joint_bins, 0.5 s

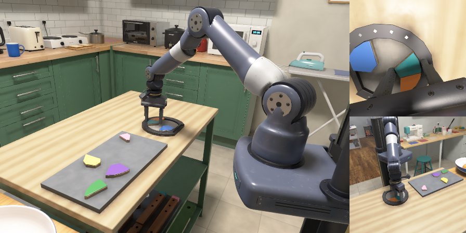R joints 37 66 60 1 54 -123, 520 -345 826, 1 1 -100, 100 -8 0, 56. Torso joints 540. Base. Camera 280 688 1306, 12 -91 -40, -99 -16 6

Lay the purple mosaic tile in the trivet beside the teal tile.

115 102 151 128 131 164 163 128 128 128 128
